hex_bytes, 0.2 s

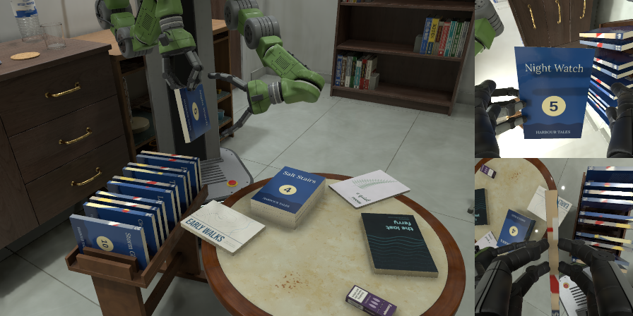R -149 339 1009, 18 94 -29, -97 22 13, 7, tips 18 -12 146, 18 12 145, -18 12 145, -18 -12 146. L -67 405 1039, -97 23 13, 18 94 -29, 126, tips 19 83 142, 18 -83 141, -18 -83 141, -18 83 141. Base. Camera 1150, -2 49 87, 100 4 0

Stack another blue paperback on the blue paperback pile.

7FB803801800800800FFF80080080080080080080080080080080080080D81092B84080D7FF000800800800800800800800800800800800800800800800
